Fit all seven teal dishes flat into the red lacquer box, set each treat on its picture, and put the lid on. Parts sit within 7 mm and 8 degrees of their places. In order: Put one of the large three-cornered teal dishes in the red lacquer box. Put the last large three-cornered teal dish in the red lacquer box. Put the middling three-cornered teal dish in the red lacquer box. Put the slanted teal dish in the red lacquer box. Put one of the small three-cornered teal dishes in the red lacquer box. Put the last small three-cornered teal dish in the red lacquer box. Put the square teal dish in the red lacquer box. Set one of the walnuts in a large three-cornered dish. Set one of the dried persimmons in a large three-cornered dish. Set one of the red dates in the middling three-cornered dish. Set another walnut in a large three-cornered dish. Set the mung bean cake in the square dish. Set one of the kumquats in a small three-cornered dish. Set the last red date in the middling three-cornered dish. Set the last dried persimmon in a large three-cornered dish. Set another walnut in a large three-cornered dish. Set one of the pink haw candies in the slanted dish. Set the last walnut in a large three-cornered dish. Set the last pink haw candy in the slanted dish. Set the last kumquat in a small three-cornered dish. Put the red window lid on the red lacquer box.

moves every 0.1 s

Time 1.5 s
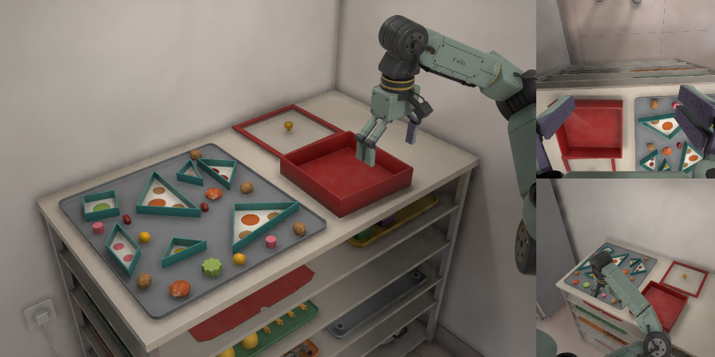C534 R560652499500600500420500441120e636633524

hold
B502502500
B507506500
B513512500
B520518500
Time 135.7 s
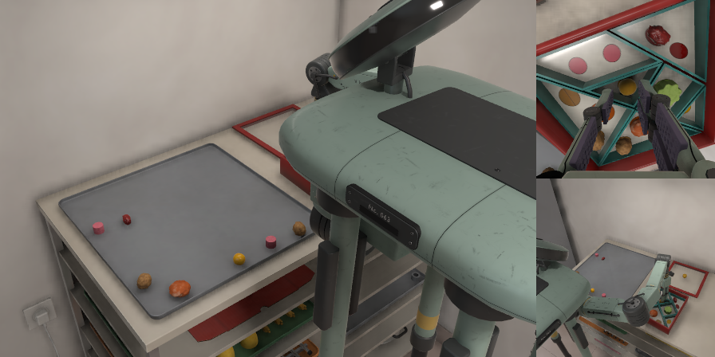C534 R542702580516599495595486529032e596636520

R460481484500487501500e489493508
R449486479500483502500
R444491476500482502500
R442494475500481502500
R441496476500481502500
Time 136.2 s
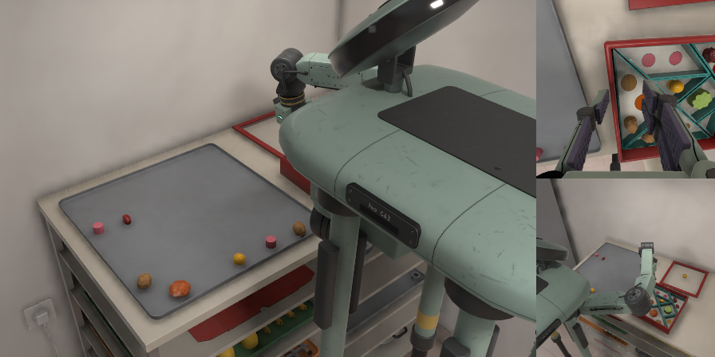C534 R518694570514599499584488553043e586632526

R442499476500481502500
R441500476499481503500
R442500476499481503500
R441501476499481503500
R441503476499481503500
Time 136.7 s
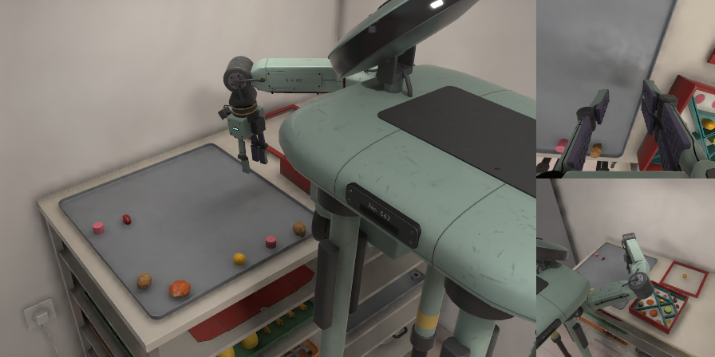C534 R484693555510599503557492581043e567632537

R440504475499480503500
R441504475499480502500
R441504475499481502500
R442505476499482503500
R442506476499481503500
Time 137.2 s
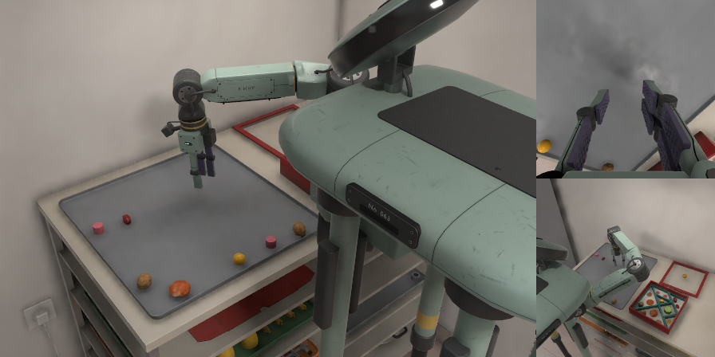C534 R452696541505600504525495597043e540635544

R441506476498481502500
R441507476498481502500
R443508476499481502500
R448507478499483502500
R456507482499486502500
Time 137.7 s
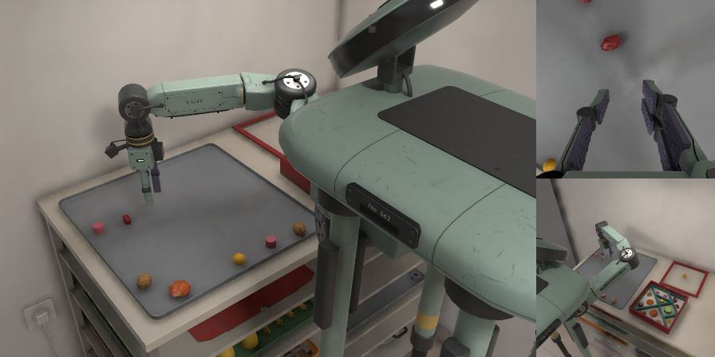C534 R422699528502600501491499600043e510641542

R465507487499489502500
R473507490499491501500
R482506494500494501500
R490504497500497501500
R496502499
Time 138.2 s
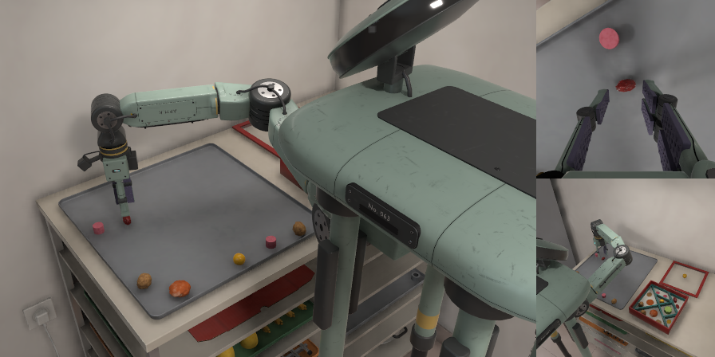C534 R410702523501600500477500597043e498644538

hold
hold
hold
R500508500
R500516500
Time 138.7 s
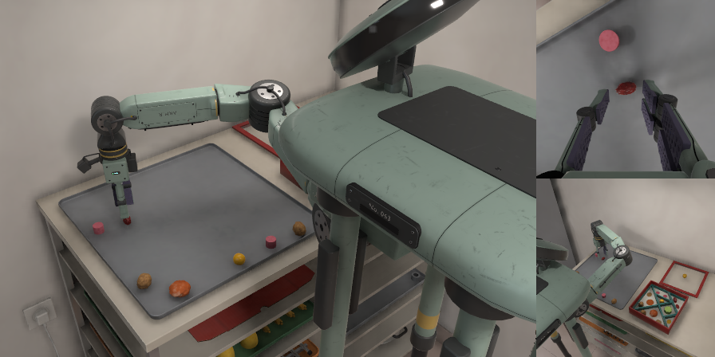C534 R409705522500600500477500597043e498645538

R501520501
R501518501
R500513500
R500507500
R500502500
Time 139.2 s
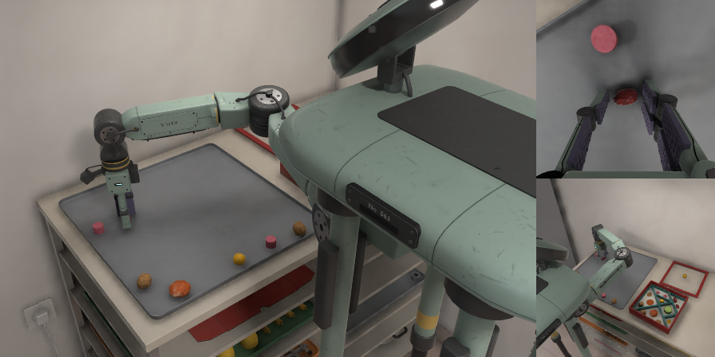C534 R409712523500600500477500597043e498649539

R500500500
R500500500500500500485
R500500500
hold
hold
hold
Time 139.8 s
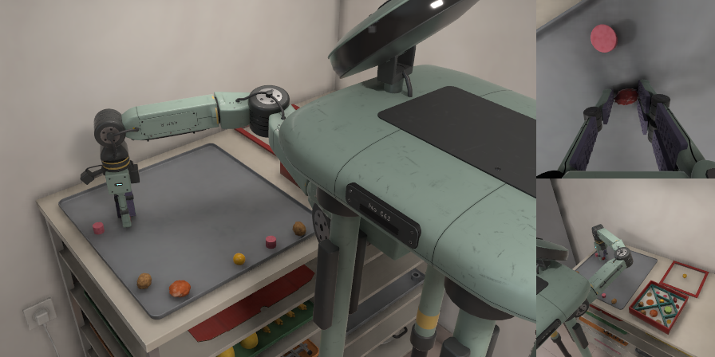C534 R409712523500600500477500597031e498649539

hold
hold
hold
R504495502500499500500
R510490505500498500500
R519488509500497500500
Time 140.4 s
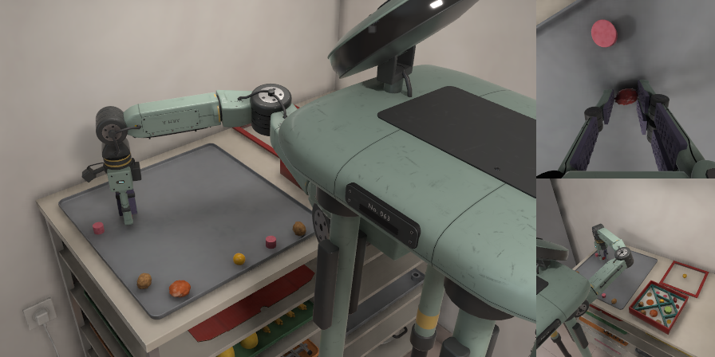C534 R411710523500600500475500597030e500647540

R528488514500495500500
R539488519500493500500
R547487523500492500500
R554488526500492500500e555499511
R558489528499491499500
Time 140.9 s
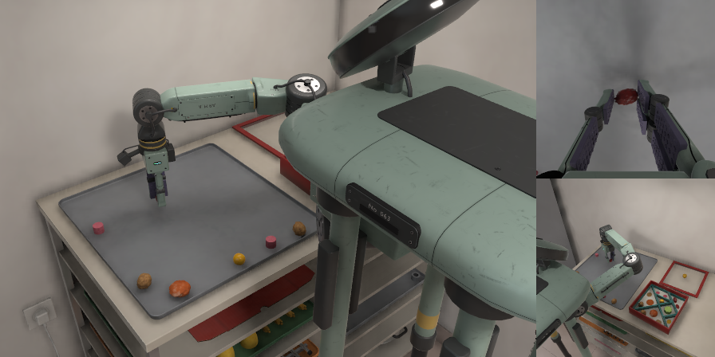C534 R432703534499600501463499593030e522644546

R560490529499490499500
R561490530500489499500
R561491530500490499500
R561492530499490499500
R562493531499490499500
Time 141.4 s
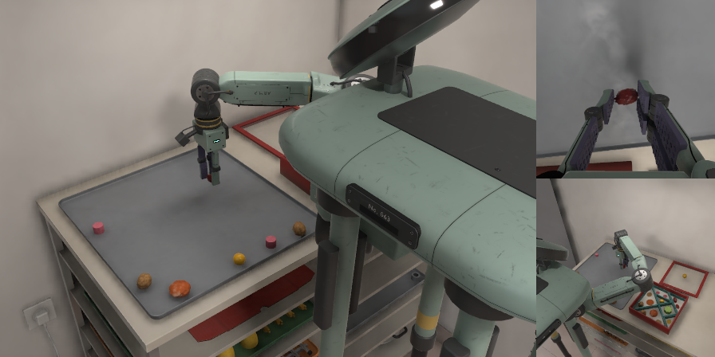C534 R464698550499600500447499585030e554645545

R561494530500490499500
R560494530500490499500
R562495530500489499500
R561495530500489499500
R561495530500490499500
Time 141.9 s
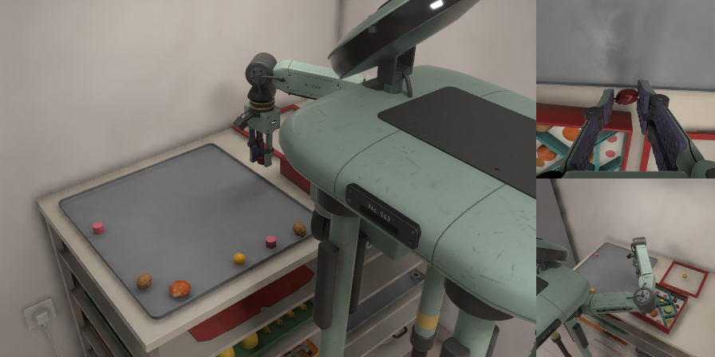C534 R496695566500600500432500573030e580649536

R560496530500490499500e534492475
R562496531500490499500e530490475
R561496529500490500500
R561498530500490500500
R560500530500490499500
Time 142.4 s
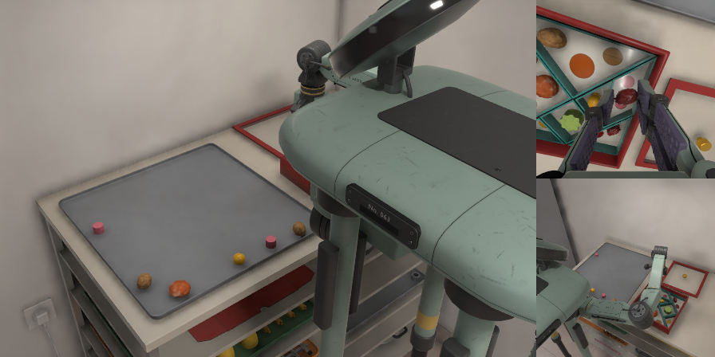C534 R528693583499600500419499559030e596649525

R559501529500490499500e513497486
R554502526501491499500e510491487
R548503523501492499500e507494491
R537505519501493499500
R527507514501495500500
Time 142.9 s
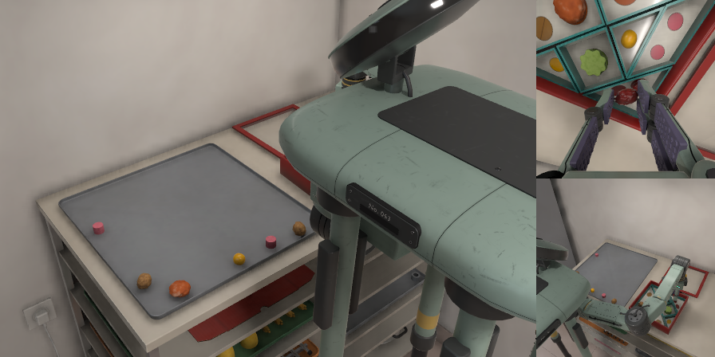C534 R554694595500600499412500547030e601648520

R516507509
R508507504500499499500
R502505502500499499500
hold
R500500500
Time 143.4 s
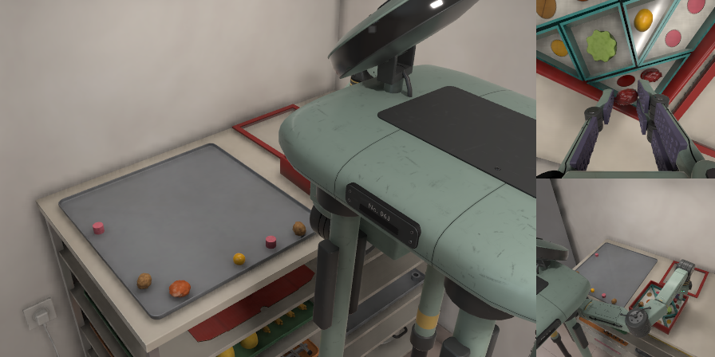C534 R560697599500600500410500543030e602649520

hold
hold
R500505500
R499510500
R499515500
R500517499
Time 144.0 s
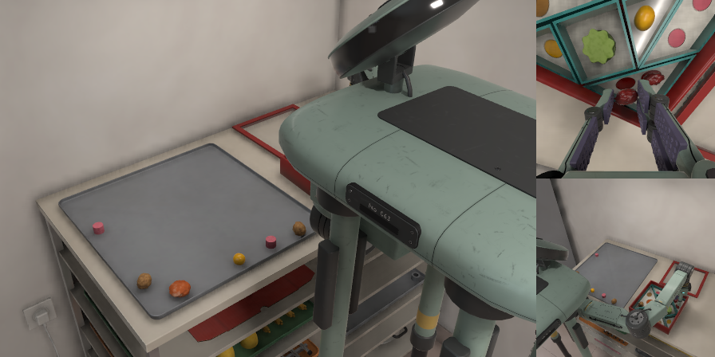C534 R560701599500600500410500543030e602651520

R500519499
R500518500
R500515500
R500511500
R500507500
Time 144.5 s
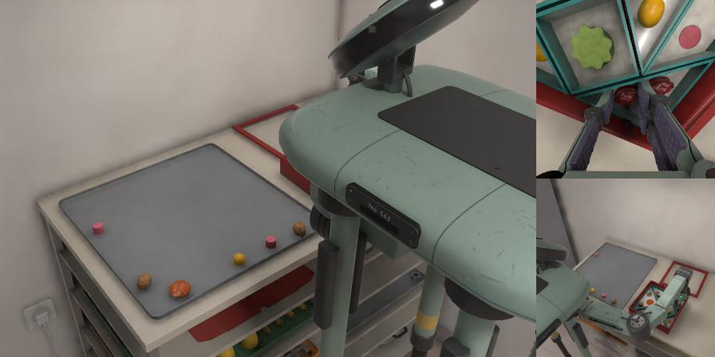C534 R560710598500600500410500543030e603655519

R500504500500500500505
hold
hold
hold
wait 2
R500490500
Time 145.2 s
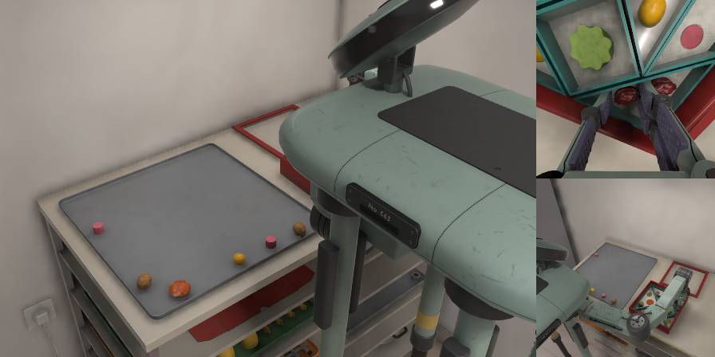C534 R560710598500600500410500543035e603656519

R499481499500501500522
R492476492500504500500
R485476482500508500500
R475481469500514500500
R466486458500519500500
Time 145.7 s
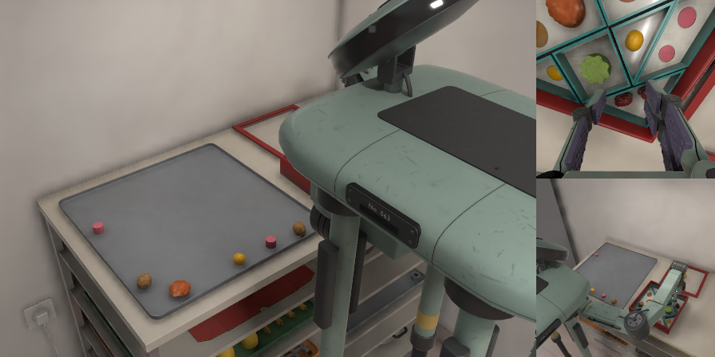C534 R554699591500600500416500554055e604649517

R461492453500522500500
R458493450499523501500
R458495449499523501500
R459496449499523501500
R458497449499524501500
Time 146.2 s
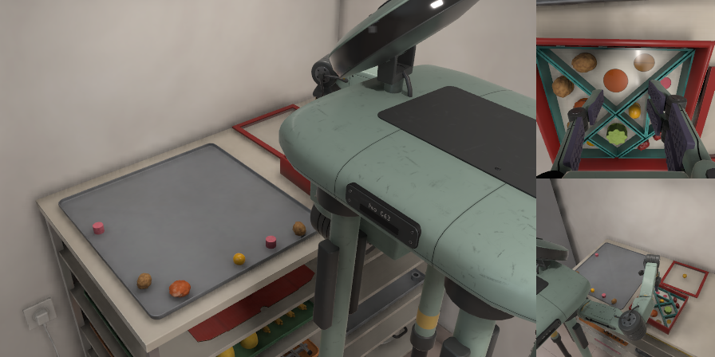C534 R535696567501600501441499581057e606642512

R458498450499524501500
R458498450499523501500
R459498451499523501500e486493513
R457499449499524501500e482505524
R457500449499524501500e476505528
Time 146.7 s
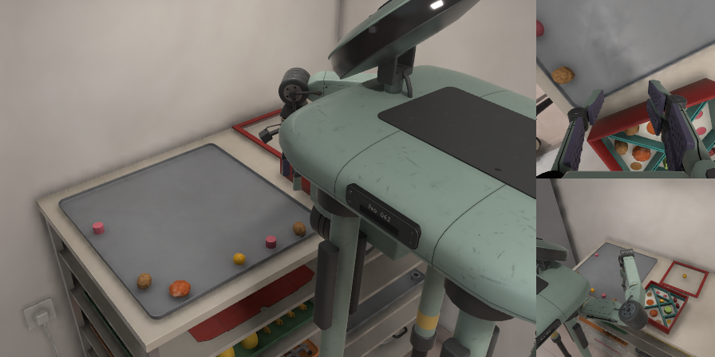C534 R511695537500600501485499599057e599636517

R458500450499523501500e469500530
R458501449499523501500e462500533
R457501449499523501500e453501536
R457502449499523501500e444503537
R458502450499523501500e436502534
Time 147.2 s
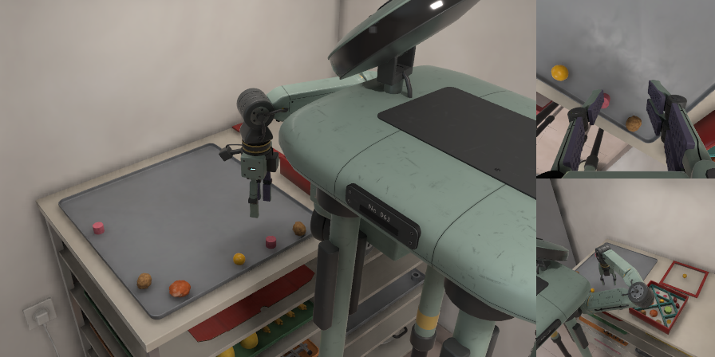C534 R489695511500600501527499596057e576635534

R457502449499524501500e428502531
R457503449499524501500e421505525
R458504450499523501500e418507517
R458505450499523501500e417502507
R458506450499523501500e417504499
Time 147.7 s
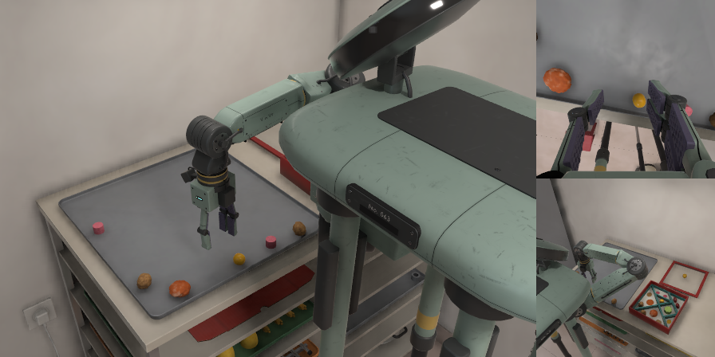C534 R468697483500600501565499576057e534636544

R463507455499521501500e429500491
R468508461499518501500e440503488
R474508469500514501500e451508489
R480509477500510501500e464509491
R487509487499507501500
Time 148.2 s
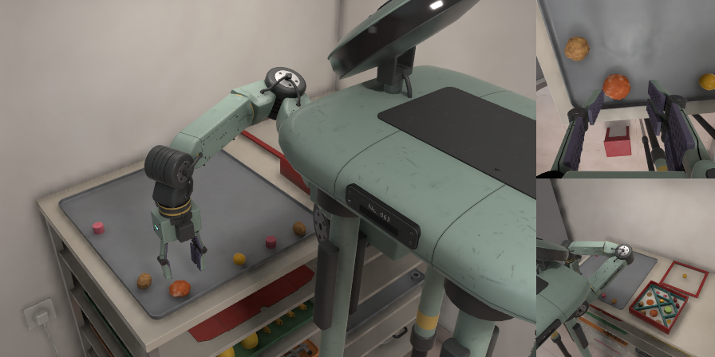C534 R453701465500600501583499555057e504638538

R494507493
R498504497
R499501499500500500500
hold
hold
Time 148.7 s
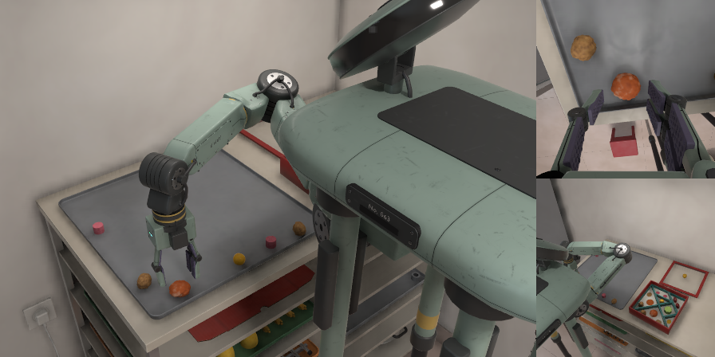C534 R451703462500600500586500551057e501638537

R500505500500494500500
R500510500500489500500
R500515500500489500500
R500516500500492500500
R501515500500496500500
